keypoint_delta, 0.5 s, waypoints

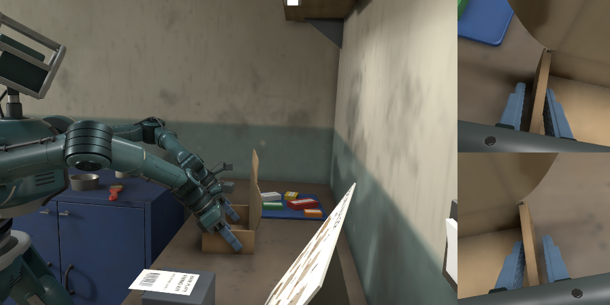R 32 421 983, 65 76 -1, 2 -3 -100, 24. L 30 420 1197, 66 75 3, 1 3 -100, 24. Base. Camera 1352, 0 18 98, 100 -3 0

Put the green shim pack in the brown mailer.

R474450500 L478455509 B500500500
